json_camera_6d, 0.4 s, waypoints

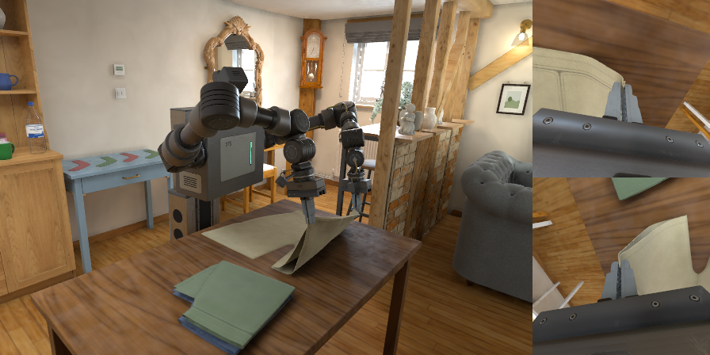R 132 125 1046, 17 98 11, -73 5 69, 3. L 372 126 1433, 8 98 18, 74 6 -67, 4. Base. Camera 612, 3 -96 -28
{"right": {"position": [0.132, 0.125, 1.046], "rotation": [-0.667, 0.192, -0.720, -0.726, 0.049, 0.686], "gripper": 0.003}, "left": {"position": [0.372, 0.126, 1.433], "rotation": [0.664, -0.188, 0.723, 0.743, 0.058, -0.667], "gripper": 0.004}, "base": [0.000, 0.000, 0.000]}

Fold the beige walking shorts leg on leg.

{"right": {"position": [0.095, 0.079, 1.071], "rotation": [-0.667, 0.189, -0.721, -0.712, 0.125, 0.691], "gripper": 0.005}, "left": {"position": [0.357, 0.101, 1.441], "rotation": [0.664, -0.188, 0.724, 0.737, 0.005, -0.675], "gripper": 0.000}, "base": [0.000, 0.000, 0.000]}
